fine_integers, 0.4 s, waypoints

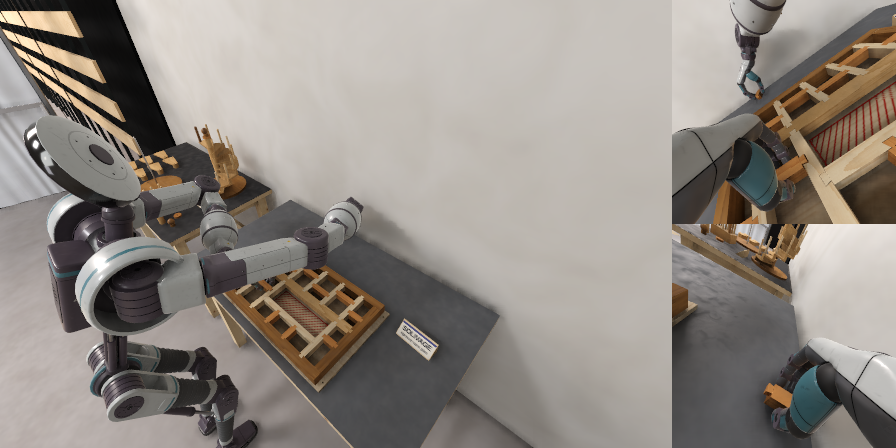R 913 -27 808, 0 0 -100, 28 96 0, 33, tips 21 32 153, 34 85 154, 9 85 155. L 433 -43 836, 0 1 -100, -100 3 0, 19, tips 22 -38 153, 34 -78 154, 9 -77 154. Base. Camera 72 -908 1848, 53 57 -63, 69 -72 -6
91254,-2712,80788,-4427,-31063,-20,3292,2141,3153,15303,3397,8457,15446,944,8514,15450,43303,-4256,83557,-21856,22556,105,1883,2157,-3846,15255,3353,-7813,15421,912,-7726,15442,0,0,0

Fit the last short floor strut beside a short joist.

91250,-2741,80767,-4427,-31062,-24,2812,2141,3503,15303,3397,8157,15446,944,8164,15450,43275,-4248,83438,-21854,22555,113,387,2205,-4708,15036,3306,-7373,15329,907,-7285,15298,3,4,-2
